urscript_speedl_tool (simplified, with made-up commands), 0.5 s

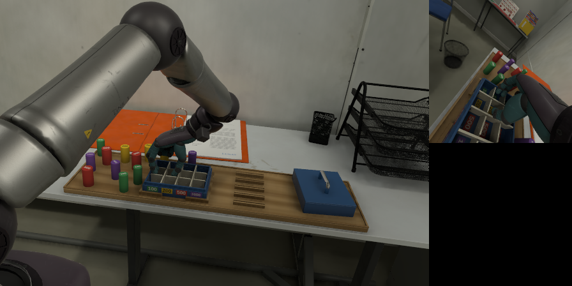R -90 486 805, -11 99 2, -98 -11 13, 34, tips 15 23 124, 24 71 126, 6 73 125, -10 41 66, -21 39 59. Base. Camera 538, 4 44 90, 100 -8 0

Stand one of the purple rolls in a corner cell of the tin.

speedl(in_tool([-0.004, 0.155, -0.065, 0.09, -0.04, 0.58]), a=5)
rq_move(165)
set_thumb([0.000, 0.003, 0.000])
set_index([0.000, 0.000, 0.000])
set_middle([0.000, -0.004, -0.001])
set_ring([0.000, -0.002, 0.000])
set_little([0.000, 0.000, 0.000])
set_base([0.000, 0.000, 0.000])
